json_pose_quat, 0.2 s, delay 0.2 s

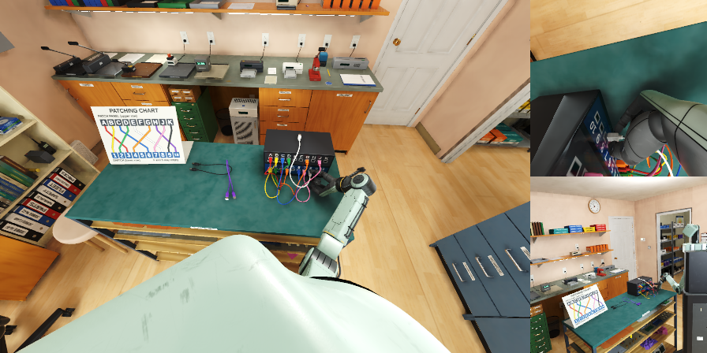R 551 414 915, -14 98 -12, -10 -14 -99, 9, tips 19 37 148, 21 76 150, 8 53 89, -13 48 80. Base. Head 59 52. Camera 69 65 1606, 32 53 -79, 86 -51 0
{"arm": {"position": [0.551, 0.414, 0.915], "rotation": [0.657, -0.749, -0.008, 0.089], "gripper": 0.009, "thumb": [0.019, 0.037, 0.148], "index": [0.021, 0.076, 0.150], "middle": [0.008, 0.053, 0.089], "ring": [-0.013, 0.048, 0.080]}, "base": [0.000, 0.000, 0.000], "head": [1.030, 0.907]}

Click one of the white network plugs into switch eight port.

{"arm": {"gripper": 0.002, "thumb": [0.019, 0.040, 0.148], "index": [0.021, 0.071, 0.150], "ring": [-0.013, 0.048, 0.079]}, "head": [1.029, 0.907]}
